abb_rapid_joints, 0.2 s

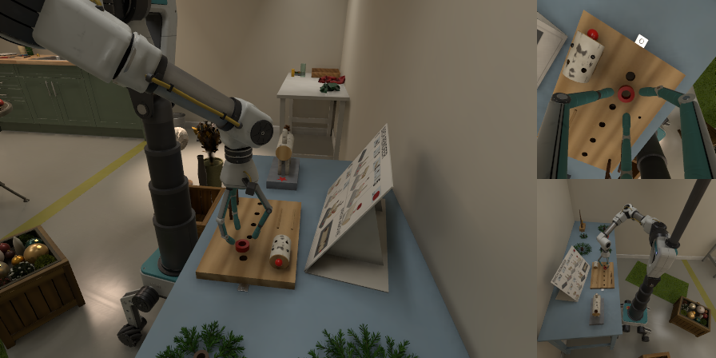R joints 87 59 -123 104 -102 57 40, 410 -281 46, 0 0 -100, -99 -16 0, 51, tips 0 -32 199, 28 16 200, -28 16 200. Torso joints 484. Base. Camera 649 -829 511, -26 85 -46, 95 30 1
MoveAbsJ [87.2,58.8,-122.9,103.7,-101.7,56.6,39.7], vmax, fine, tool0;
g_MoveTo 51.3;
Set_thumb [0.0,-32.1,199.4];
Set_index [27.9,16.0,199.7];
Set_middle [-27.7,15.9,199.7];
Set_torso [483.9];
Set_base [0.0,0.0,0.0];

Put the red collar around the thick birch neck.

MoveAbsJ [85.7,57.8,-122.9,102.4,-102.3,55.4,39.9], vmax, fine, tool0;
g_MoveTo 51.6;
Set_thumb [0.0,-32.2,199.3];
Set_index [27.7,16.7,199.6];
Set_middle [-27.1,15.6,199.6];
Set_base [-0.1,0.0,0.0];
